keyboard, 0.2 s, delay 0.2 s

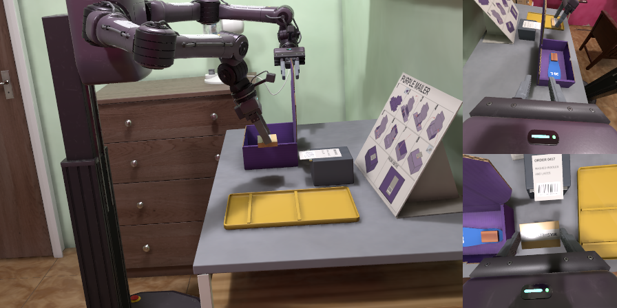R 61 434 1601, 38 92 -1, -3 0 -100, 82. L 178 343 2041, -7 59 -81, -100 -3 7, 36. Base. Camera 567, -3 29 96, 100 9 0

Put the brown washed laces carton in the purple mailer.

R> d3 w46 x13
